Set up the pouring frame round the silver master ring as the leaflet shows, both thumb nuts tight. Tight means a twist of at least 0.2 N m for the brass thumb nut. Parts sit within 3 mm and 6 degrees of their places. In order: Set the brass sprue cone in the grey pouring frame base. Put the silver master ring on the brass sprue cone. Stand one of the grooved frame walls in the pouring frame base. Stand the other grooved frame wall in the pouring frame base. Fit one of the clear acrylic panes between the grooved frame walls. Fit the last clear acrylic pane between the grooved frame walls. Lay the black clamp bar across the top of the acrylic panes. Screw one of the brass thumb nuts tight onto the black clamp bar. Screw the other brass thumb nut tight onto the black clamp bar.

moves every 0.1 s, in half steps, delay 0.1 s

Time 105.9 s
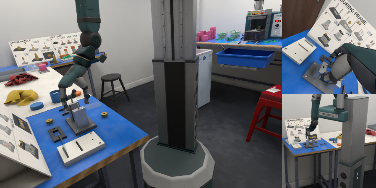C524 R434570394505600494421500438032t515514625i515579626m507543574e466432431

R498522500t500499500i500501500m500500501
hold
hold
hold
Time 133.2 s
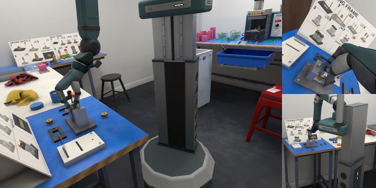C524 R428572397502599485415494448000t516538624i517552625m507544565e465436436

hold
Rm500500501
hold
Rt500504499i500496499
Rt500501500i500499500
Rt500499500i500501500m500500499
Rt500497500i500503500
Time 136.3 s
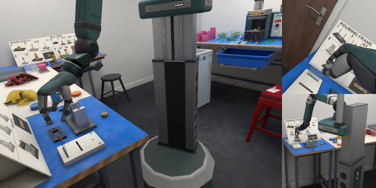C524 R434564356500597475426484435009t515530624i515564625m506544574e478442423

R505530485507498494500
R502518498
R500506500
R500500500
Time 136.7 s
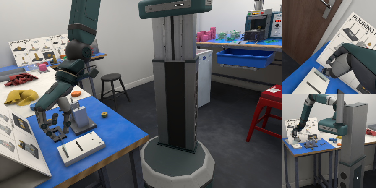C524 R435569353505598481427491433009t515530624i515564625m506544574e478446422

hold
R500502500
R500510500
R500520500
R498524500
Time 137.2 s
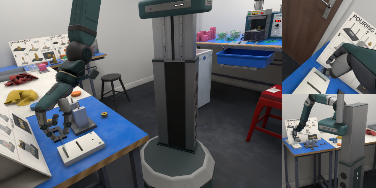C524 R435570353505598481427491433009t515530624i515564625m506544574e478447422

R498524502
R500514502
hold
R500500500
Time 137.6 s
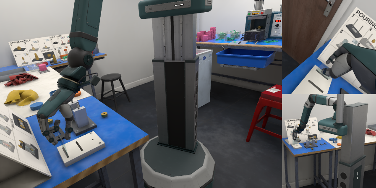C524 R435575353505598481426491433009t515530624i515564625m506544574e478451422

hold
Rt500505500i500495500
hold
Rt500505500i500494500
Rt500504500i501494500
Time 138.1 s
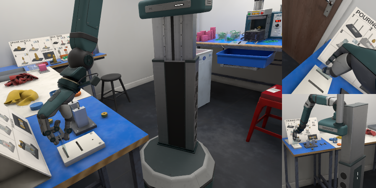C524 R435575353505598481427490433002t515534624i516559626m506544574e478451422

Rt500504500i501494500
Rt500504500i501494500
Rt500505500i501495500
Rt500502499i500497499
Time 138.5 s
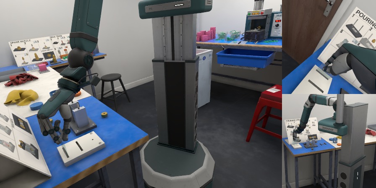C524 R435575353505598481426490433000t515538625i517554626m506544574e478451422

Rt501505498i501493497m500500499
Rt501509496i502490496m500500497
Rt501511496i502490496
Rm500500497
R500498500i501490496m500500497
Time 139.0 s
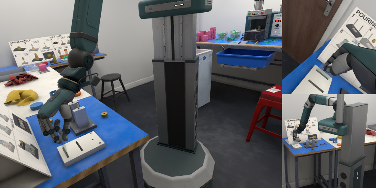C524 R435575353505598481426490433000t516538624i517553625m506544572e478451422

R500486500m500500497
R500470500m500500497
R498452509500502498500
R497440523500504498500m500500497
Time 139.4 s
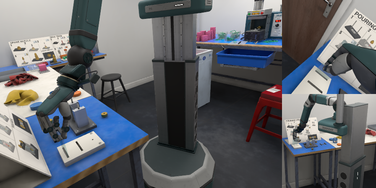C524 R435572353505598481426490433000t515539624i516553625m506544568e478448422

R494434546500506500500
R492432567500508500500m500500497
R492436584500510500500
R491442592502512500500
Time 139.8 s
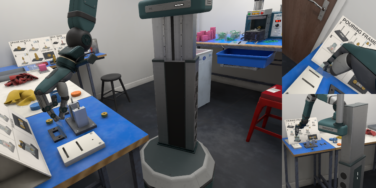C524 R434559362504598480424490436000t515539624i516552625m506544565e477433427

R495450597502512500500m500501498
R499456598502514500500
R502464602502514500500
R503472600502514500500
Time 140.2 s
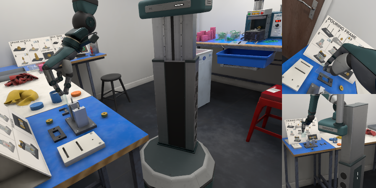C524 R433548381502598480418490443000t515539624i516552625m506545563e476418436

R505486587500512500500
R507504568500510500500
R503528540
R500544518502502500500
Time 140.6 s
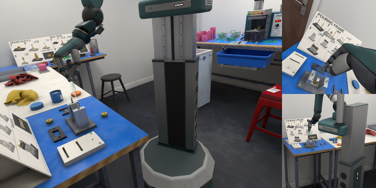C524 R434544399501598479414490450000t515539624i516552625m506545562e474412443

R499544504
R498534502
R500518502
R500506500
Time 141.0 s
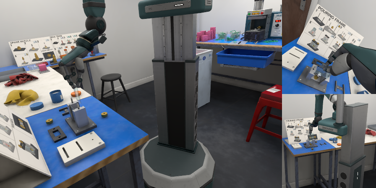C524 R434553401501598480413491451000t515539624i516552625m506545562e471419441

hold
R500500500
hold
R500502500502500500500
R500502498502498500500
R500502498504496501500
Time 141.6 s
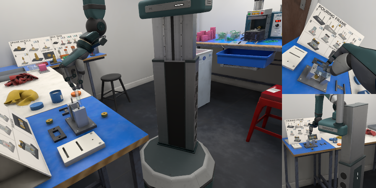C524 R434554401501598480413491451000t515539624i516552625m506545562e471419441

R500502498504496501500
R500504498502496502500
R500504498502496502500t503510497
R500502500502498500500
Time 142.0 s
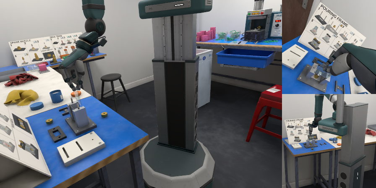C524 R434554401501598483415491448000t515539624i516552625m506545562e471419440

hold
hold
hold
R500498498500498502500
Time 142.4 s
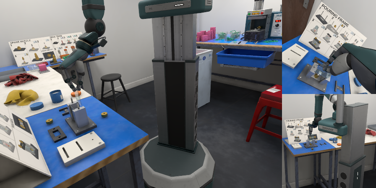C524 R434555401501599484415492448000t515539624i516552625m506545562e471419440

hold
R502498500502498502500
hold
R500500500
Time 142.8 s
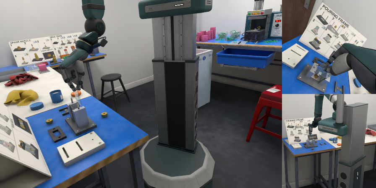C524 R434554401500599484416492446000t515539624i517552625m506545562e471419440

R500502500500500500500
R500506500
R500506500
R500506500
hold
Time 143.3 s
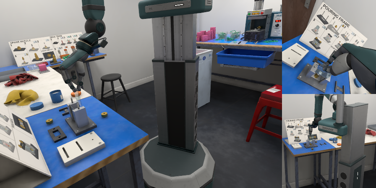C524 R434555401500599485416492446000t515539624i516552625m506545562e471420440

hold
hold
R498504500500502498500t502509497i501492497
R498508500497504497500t502507498i501493498
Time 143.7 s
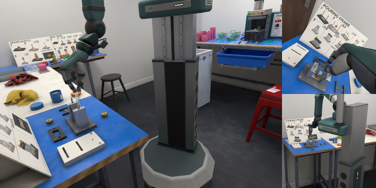C524 R434556401500599485416492446000t515539624i516552625m506545562e470420440

R498514502497506497500i501494498
R498520502t502506498i501494498m500500501
R498534502500502498500
R498548500i501495498m500500502
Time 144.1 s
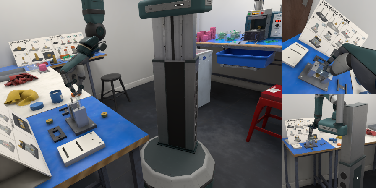C524 R434559401502599483414493449000t515538624i516553626m506545563e469423439

R500554500t502506498
R500552500t502505499
R500540502m500499501
R500528502
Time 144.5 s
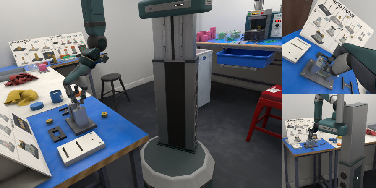C524 R434570401502599483414493449000t515538624i517553625m506545564e467432437

R500514500
Ri500496499m500500501
hold
hold
Rt502504499i501496499
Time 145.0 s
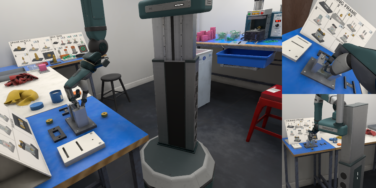C524 R434572401502599483414493449000t515538624i516553626m506544566e466436436

Rt500501500i500499500
Rt500499500i500501500
Rt500497500i499503500
Rt500495500i499505500
hold
Rt500499500i499504500m500500502
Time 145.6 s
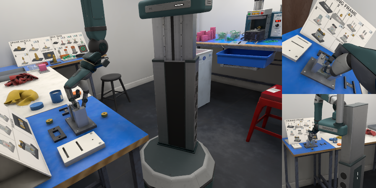C524 R434573401502599483414493449001t515534624i516557626m506544566e466436436

Rm500499505
Rm500499505
Ri500501500m500500505
R498498500m500500502
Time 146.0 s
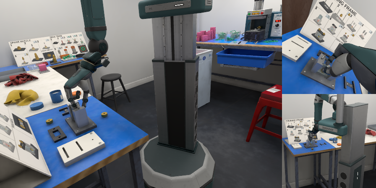C524 R434573401502599483414493449003t515534624i515560626m506543571e466436436

R498484500m500500502
R500470500m500500502
R500464500
R500468500
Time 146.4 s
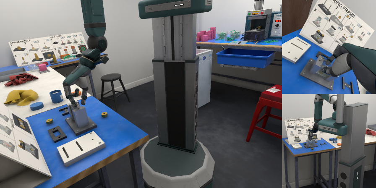C524 R434569401502599483414493449003t515534624i516560626m506543574e466433437

R500480500
hold
hold
hold
R490494492t500489500i499511500
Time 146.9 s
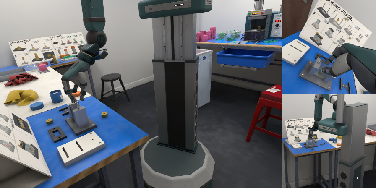C524 R434565401502599483414493449003t515534624i516560626m506544574e467429438

R476488483499498504500t500479500i499520500
R454486469498496509500
R440492460499494513500i500510499
R437504456501492512500
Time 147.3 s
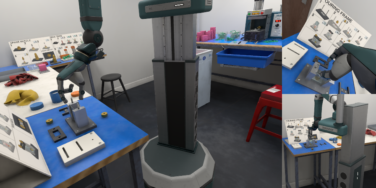C524 R427563396498598482415489448031t515516625i515579626m506544575e467430438

R442520459504492509500
R449542462513490501500
R454560467517490494500
R466570477519490492500
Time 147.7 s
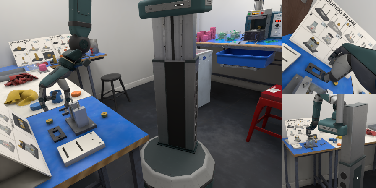C524 R416567389495599487419488443034t515513624i515580625m506544575e465437437

R481572486517492492500
R492556493509496494500
R498538498503498497500
R498518502
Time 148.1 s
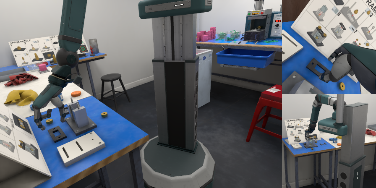C524 R412581385502600498422500438034t515513624i515580625m506544575e463451435

hold
hold
hold
R502512500t500504500i500497500
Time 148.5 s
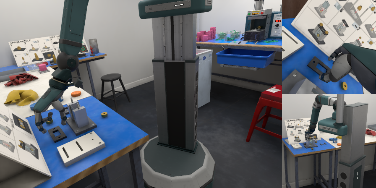C524 R412584386502600498422500437034t515513624i515580625m506544575e463454435

R502524500t501508499i501493500m500500498
R502528500t500503500i500498500m500500499
R500526500t500499500i500501500m500500501
R500514500m500500501
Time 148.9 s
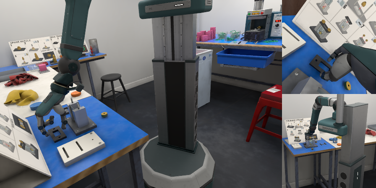C524 R412589386502600498422500437028t515517624i515577625m506544574e463459435

R500506502
Rt500499500
R500500500
Rt500505500i500496500
hold
Rt500505500i500496500
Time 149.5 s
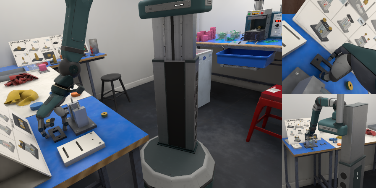C524 R412590386502600498422500437029t515517624i515577625m506544574e463459435

Rt500504500i500496500
Rt500501500i500499500
Rt500502500i500498500m500500498
Rt500503500i500497500m500500497
hold
R498500498m500500498
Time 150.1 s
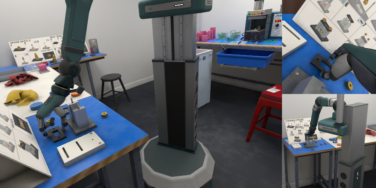C524 R412589386502600498422500437024t515520625i515574626m506544572e463459435

R490500494t500503499
R485500489
R488500490
hold
